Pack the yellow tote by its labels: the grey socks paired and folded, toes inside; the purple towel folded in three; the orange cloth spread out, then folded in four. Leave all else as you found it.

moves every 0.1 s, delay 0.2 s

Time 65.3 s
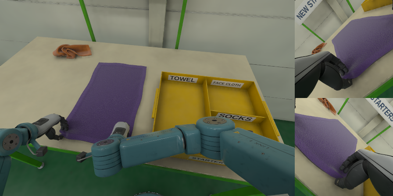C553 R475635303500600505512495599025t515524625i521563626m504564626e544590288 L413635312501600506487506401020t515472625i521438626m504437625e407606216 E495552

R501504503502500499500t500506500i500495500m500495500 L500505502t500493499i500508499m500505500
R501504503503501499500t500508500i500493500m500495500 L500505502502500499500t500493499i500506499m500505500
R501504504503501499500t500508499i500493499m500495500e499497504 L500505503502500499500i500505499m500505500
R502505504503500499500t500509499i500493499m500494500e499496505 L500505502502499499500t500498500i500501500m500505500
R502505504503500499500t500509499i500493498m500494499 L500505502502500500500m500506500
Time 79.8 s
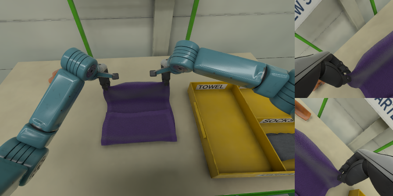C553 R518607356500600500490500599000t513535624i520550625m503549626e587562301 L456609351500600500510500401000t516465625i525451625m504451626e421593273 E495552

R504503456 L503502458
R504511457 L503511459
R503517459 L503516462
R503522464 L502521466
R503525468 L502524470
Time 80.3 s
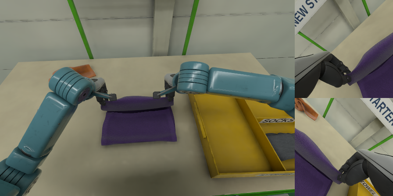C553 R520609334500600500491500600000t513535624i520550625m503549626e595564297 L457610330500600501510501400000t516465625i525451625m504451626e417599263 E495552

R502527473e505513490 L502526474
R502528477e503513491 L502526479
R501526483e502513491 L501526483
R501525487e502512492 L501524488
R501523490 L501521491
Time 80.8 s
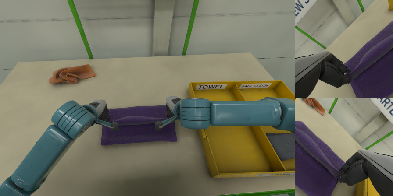C553 R521622319500600500491500600000t513535624i520550625m503549626e597571291 L458622316500600500510500400000t516465625i525451625m504451626e413605247 E495552

R501520491 L500519492
R501514492 L500514492
R500508493t503518494 L500508493
R501503495t503513496i501494497m501498498 L500503494t500487496i495508497m500501498e496499496
R501501495t502498499i502510501m501512500 L500502495t499502499i497493501m500487501e496499497
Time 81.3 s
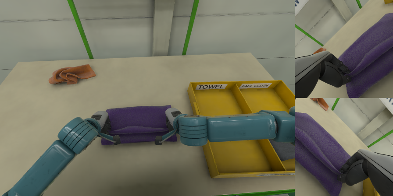C553 R522632314500600500491500600000t513535624i520550625m503549626e598577288 L459631312500600500510500400000t516465625i525451625m504451626e411607239 E495552

R501501494t502485500i501519501m500522501 L500501495t499516500i497478501m500478501e497500497
R500501494t501481500i500522500m501525500 L501501494t500519500i500476501m501475501
R501499491t500482500i499523498m501521499 L501499491t500518500i498474497m501481499
R501498487t500491500i500519497m501517498 L501498487t500509500i498479495m501485498
R500493487502501501500i500514498m501512499 L502493487502501500500t500503500i497485495m500490498
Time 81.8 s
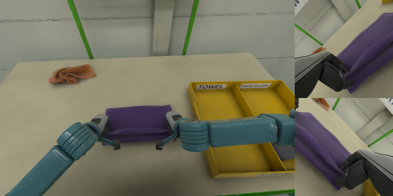C553 R522632311500600500491500600033t515522625i521569626m504570625e598578287 L459632308500600500510500400033t515479625i522432627m504430626e410606237 E495552

R498486490505502501500t500501500i500501500m500501500 L504486489505502500500t500498500i499498499m500499500
R496482495506503501500t500497500i500499501m500499501 L505482494506503501500t500502500i501501502m500499501
R495483500506503500500i500497502e491500506 L505483500506503501500i502504503m500501501
R496488503505502500500i500499501e493498506 L504488503505502500500i501502502
hold
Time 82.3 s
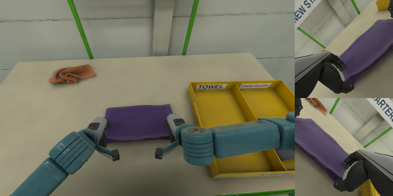C553 R521626307499600506494493600050t515516624i521581624m505581625e597580286 L460626304499600507506507400050t515484625i520418624m504420625e409607233 E495552

hold
hold
R499507502 L499507501
R499514504500499499500 L499514502500499500500
R498519504 L499519502
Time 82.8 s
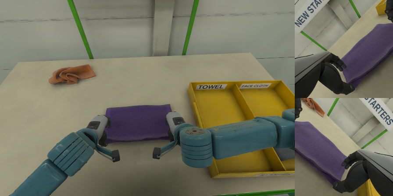C553 R520624308499600510495490599052t515513624i521581625m505581625e595579287 L461624304500599510505510401052t515486625i521420625m504420625e409606233 E495552

R498521503500499500500 L500521502499499500500
R499518502 L499519502
R500513501500499500500 L500514501
R500508500 L500508500
R500505500
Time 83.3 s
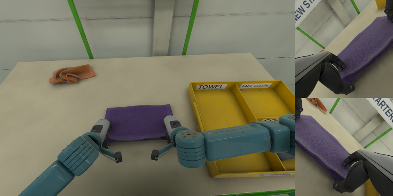C553 R520633309500600510494490599052t515513624i521581625m505581625e595582285 L461634306499600509507509401051t515486625i521420625m504420625e409607230 E495552

hold
Rm500500501
Ri501500500 Lm499500501
L500504500499500500500i501499500
Lm499499501
hold
Rt500505500i500495500m500495500 L499503500499500500500t500495500i500505500m500505500
R500503500
L499503500500500500500t500495500
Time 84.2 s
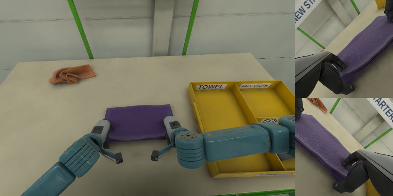C553 R520634310500599511493489599052t515513624i521580625m504580625e595583285 L461634306499599511507511401051t515486624i521420625m504420625e409607230 E495552

R500503500500500500500t500504500i500495500m500495500 Lt500496500i500505500m500505500
R500503501t500504500m500495500 L499503500500500500500t500496500i500505500m500505500
R500503501500500500500t500504500i500495500 L499503501501500500500t500496500
R501503502t500504500i500496500m500495500 L499503502t500496500i500505500m500505500
R501503502500500500500t500504500i500496500 L499503502501500501500t500495500i500505500
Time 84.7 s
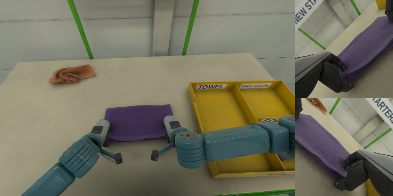C553 R519634310499599512493488599041t515519624i521575625m504575625e595583285 L461634306499599513506513401039t515480625i521426625m504426625e408607229 E495552

R501503502501501500500t500504500i500495500m500496500 L499503502i500505500m500504500e498499502
R500503502501501500500t500504500i500496500m500496500 L499504502501500500500t500495500i500505500m500504501e497499501
R500503502501500500500t500505500i500495500m500496500 L499504502502500500500t500494500i500506500m500504501e498500500
R501503502501500500500i500495500m500496501e500498502 L499504502i500506500m500504501e499500498
R501503502502500500500t500505500i500495500m500496501 L499504503502499501500t500493500i500507500m500506500e500500498
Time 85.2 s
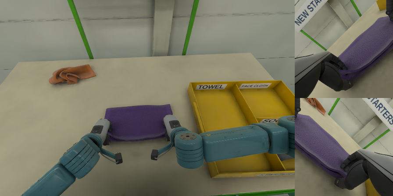C553 R519634312499599514494486599032t515523625i521570625m504570625e595583285 L461634308499599516506516402031t516477625i521431626m504431625e408606230 E495552

R500503503503500500500t500505500i500495500m500496500 L499504503503499501500t499492499i500507499m500506499
R501503502503500500500t499505500i500495500m500495500 L499505502504500500500i500508499m500506499
R501504503503500500500t499506500i500494500m500495500 L499505502504500500500t499492499i500508499m500506499
R501504503503500500500t499506499i500494499m500495500 L499505502503500501500m500505500
R501504503504500500500t499507500i500493500m500495500 L499505502503500501500t500494499i500507499m500505500
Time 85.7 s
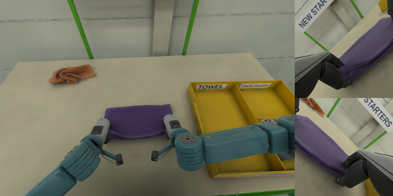C553 R519634313498598520493480598022t516528625i521565626m504565625e595583285 L460634309499597522507522403018t515471625i521438626m504437625e407606228 E495552

R501505503504500500500t499503499i500493500m500494500 L499505503503500501500t500499499i500507499m500505500
R501505503505500500500 L499506503503500501500i500507499m500506499
R501506503505501500500i500491499m500493499 L499506503503500500500i500502499m500506499
R501506503504501500500i500491499m500493499 L499506503503500500500m500506500
R501506503503500499500i500491499m500493499 L498507503t500498500
